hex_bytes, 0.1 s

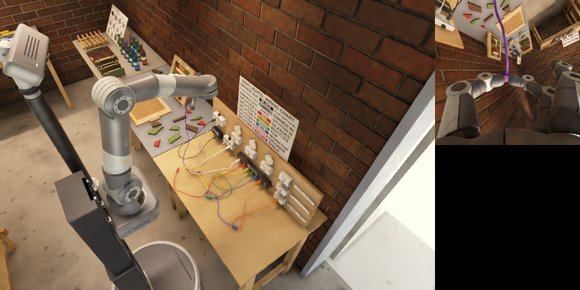R -146 825 1131, -37 55 75, -90 -41 -14, 5, tips 0 -17 158, 30 94 176, 0 12 160, -30 95 176. Base. Camera 2280, 0 74 67, 100 0 0

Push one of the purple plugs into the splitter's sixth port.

71782A6E680579D849FFF800800800800800800800800800800800800800800800
